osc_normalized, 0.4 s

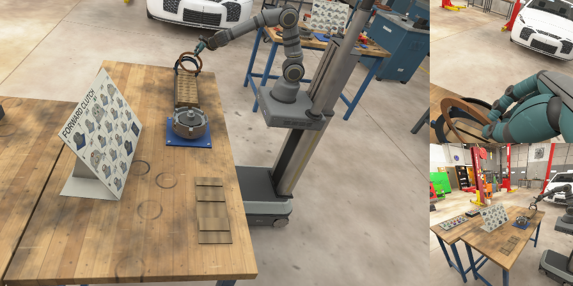R 541 -175 1055, 50 -12 -86, -5 -99 10, 0, tips 13 31 105, 19 42 101, 3 41 99. Base. Camera 687 1273 1660, -19 -75 -63, -98 10 17

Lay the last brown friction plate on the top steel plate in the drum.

[-0.022, 0.310, 0.391, -0.145, 0.008, 0.142, 1.00, 0.000, 0.000, 0.000, 0.000, 0.000, 0.000, 0.000, 0.000, 0.000, 0.000, 0.000, 0.000]
